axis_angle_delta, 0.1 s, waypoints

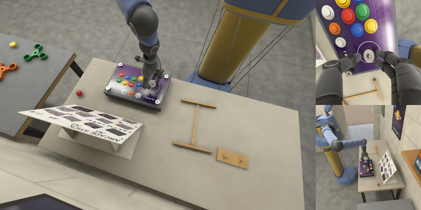R 601 -383 105, -1 -1 -100, -98 21 1, 38, tips 0 -31 176, 15 30 178, -15 30 178. Base. Camera 971 -183 765, -36 -17 -92, -40 92 -1

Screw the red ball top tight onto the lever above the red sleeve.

position: 0.0 0.0 1.6; gripper: 3.8; thumb: 0.0 0.0 0.0; index: 0.0 0.0 0.0; middle: 0.0 0.0 0.0
base: 0.0 0.0 0.0
